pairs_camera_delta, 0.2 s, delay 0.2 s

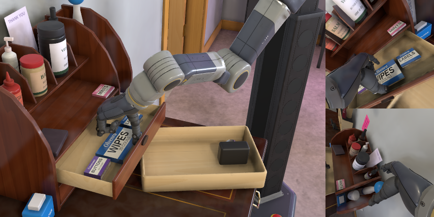R -211 -310 1114, -4 84 55, -90 21 -39, 96, tips 15 -12 123, 21 106 124, 4 106 125, -13 107 122, -28 104 102. L -109 66 1073, -4 84 54, 94 21 -25, 53, tips 15 0 124, 15 -93 126, 6 -44 74, -10 -40 66, -21 -39 59. Camera 1528, 4 -84 -54

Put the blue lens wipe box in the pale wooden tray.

R: position x=+0 y=+0 z=+0 | L: position x=+0 y=+11 z=+7 rotation rx=-0.1 ry=-0.1 rz=+0.0 grip=-1 thumb thumb_x=+0 thumb_y=+0 thumb_z=+0 middle middle_x=+0 middle_y=+0 middle_z=+0 ring ring_x=+0 ring_y=+0 ring_z=+0 little little_x=+0 little_y=+0 little_z=+0
